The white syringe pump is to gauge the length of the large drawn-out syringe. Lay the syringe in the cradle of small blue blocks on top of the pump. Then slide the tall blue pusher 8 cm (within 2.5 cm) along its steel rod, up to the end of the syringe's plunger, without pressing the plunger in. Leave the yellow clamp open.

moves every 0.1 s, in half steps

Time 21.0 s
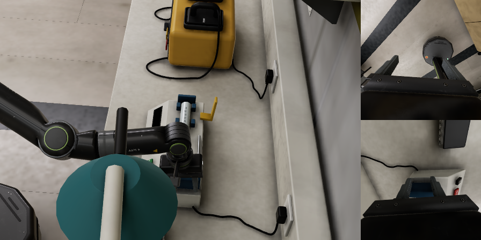C547 R520794454515599499401515506046e438743453 L314755633500600500566500425110e263648626

R496508500
hold
hold
hold
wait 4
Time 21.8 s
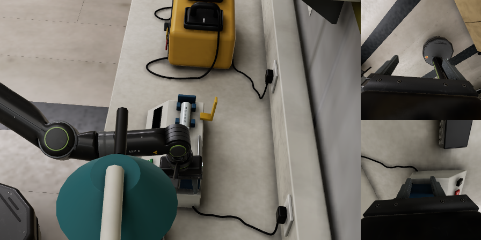C547 R520796454515599499401516506046e438744453 L314755633500600500566500425110e263648626

R496496504
R497496510
R497496516
R498498522
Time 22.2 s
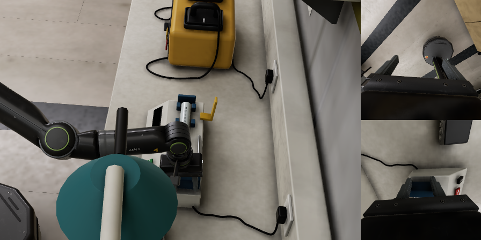C547 R521796456516599499401516506046e438744454 L314755633500600500566500425110e263648626

R498498530
R499498536
R499498546
R500498552
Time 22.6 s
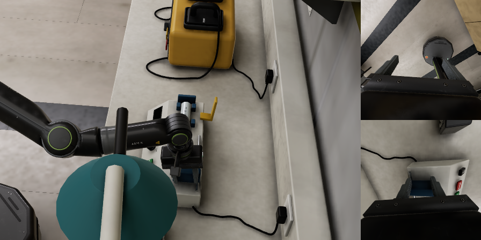C547 R521796464516599498401516506046e439746457 L314755633500600500566500425110e263648626

R500498554
R500498556502500500500
R500500552 L496500500
R499500544
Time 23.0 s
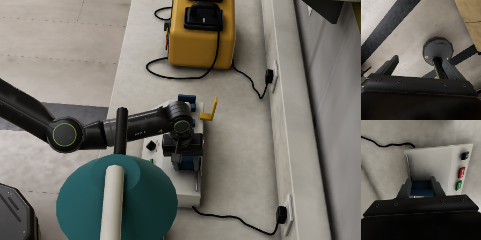C547 R522796475516599499401516506046e441748463 L314755633500600500566500425110e263648626

R499500536
R498500528
R498498520
R497498514
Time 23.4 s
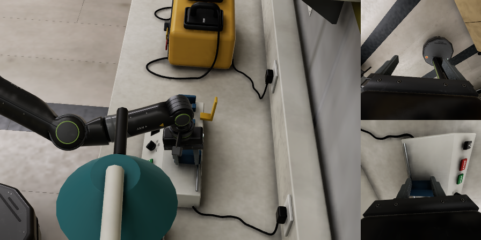C547 R522796480515599499401515506046e442749466 L314755633500600500566500425110e263648625

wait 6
R496498498
hold
hold
hold
R496498502
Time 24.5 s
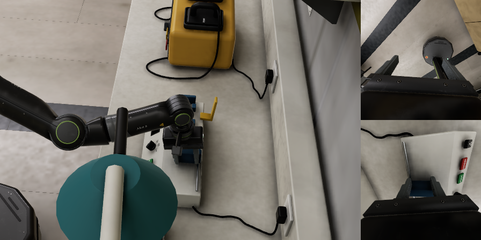C547 R522796480515599499401515506046e442749466 L314755633500600500566500425110e263648625

R496498504
hold
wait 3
R498496498
R497492492500500498540
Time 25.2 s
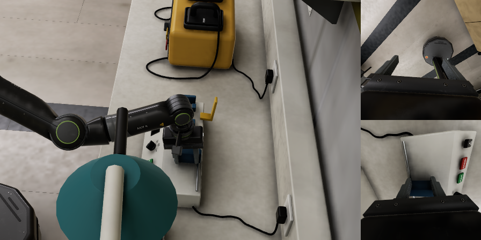C547 R522796481515599499401515506046e442749467 L314755633500600500566500425110e263648625

R495482484500500498540
R491468481500500500540
R487448481500500500540
R481432485500500500540
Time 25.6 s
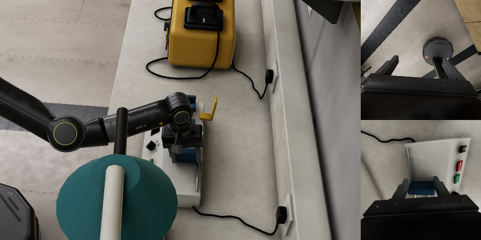C547 R521789477516599499401516506068e441747462 L314755633500600500566500425110e263648625

R473428492500500500540
R468432498500500500528
R466444501
R468458502
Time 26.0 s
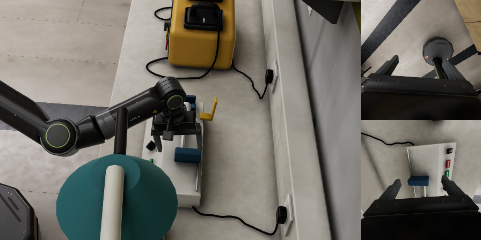C547 R515775476516599499402516506109e439741454 L314755633500600500566500425110e263648625

R476472504
R484482503
R490492503
hold
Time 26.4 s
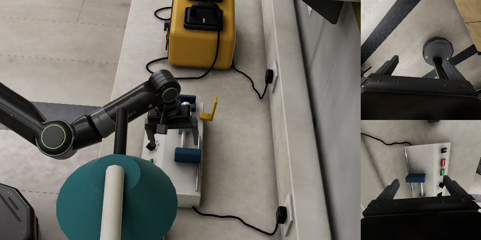C547 R512771477516599499402516506110e438739451 L314755633500600500566500425110e263648625

hold
hold
hold
hold
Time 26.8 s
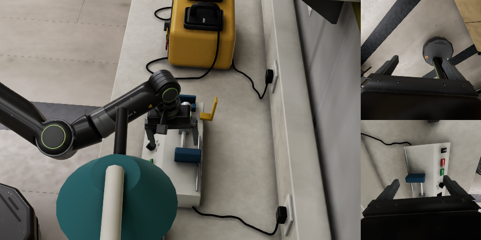C547 R512771477516599499401516506110e438739451 L314755633500600500566500425110e263648625

hold
hold
hold
hold
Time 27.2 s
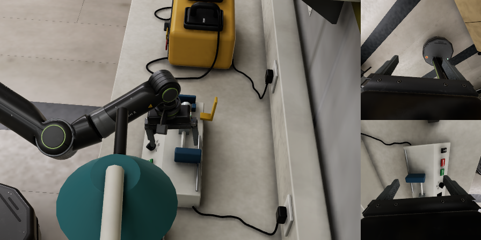C547 R512771477516599499401516506110e438739451 L314755633500600500566500425110e263648625

done
